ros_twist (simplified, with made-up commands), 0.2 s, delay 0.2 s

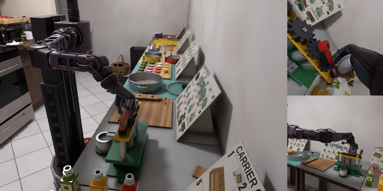R 484 -589 1040, 5 -35 -93, 100 6 3, 11, tips 13 28 103, 20 53 105, 5 51 105, -8 36 47, -19 35 43. Base. Camera 626 -1180 1408, -12 89 -43, 99 14 2

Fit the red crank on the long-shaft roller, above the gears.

twist: {linear: {x: 0.000, y: 0.000, z: 0.000}, angular: {x: 0.00, y: 0.00, z: 0.00}}
gripper: {position: 0.000}
thumb: {thumb_x: -0.002, thumb_y: -0.012, thumb_z: 0.009}
index: {index_x: 0.001, index_y: 0.006, index_z: 0.001}
middle: {middle_x: -0.001, middle_y: 0.006, middle_z: 0.003}
ring: {ring_x: 0.000, ring_y: 0.000, ring_z: 0.000}
little: {little_x: 0.000, little_y: 0.000, little_z: 0.000}
cmd_vel: {linear: {x: 0.000, y: 0.000}, angular: {z: 0.00}}
